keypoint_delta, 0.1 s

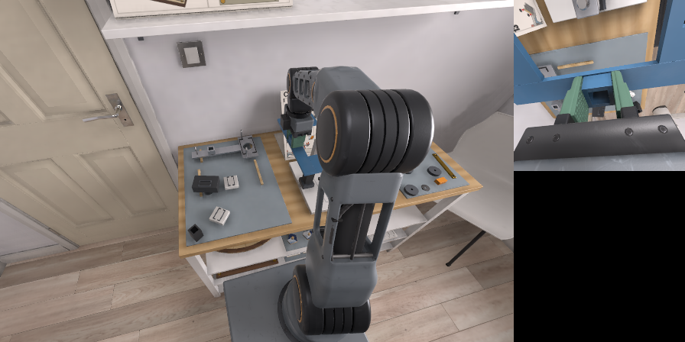R 120 461 519, 3 100 1, 23 0 -97, 32. Base. Head -15 50. Camera 738, 0 77 64, 100 0 0

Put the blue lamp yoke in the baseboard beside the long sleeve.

R533458506504500469489500531 B500500500 E500500
